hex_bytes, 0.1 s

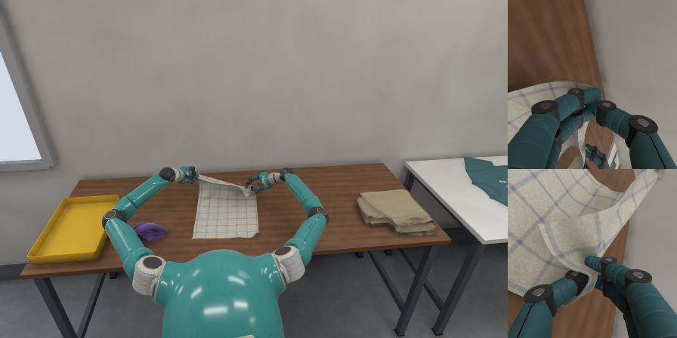R -27 982 1444, -80 51 33, -35 -83 43, 0, tips 0 -5 145, 12 0 146, -12 1 147. L -306 909 1436, 36 50 79, 21 -87 46, 0, tips 0 1 143, 12 2 144, -12 0 146. Base. Camera 1877, 0 52 85, 100 0 0

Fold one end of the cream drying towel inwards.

7C482781A800800800FF680080080080080080080080080082E828852800800800FFF800800800800800800800800800800800800
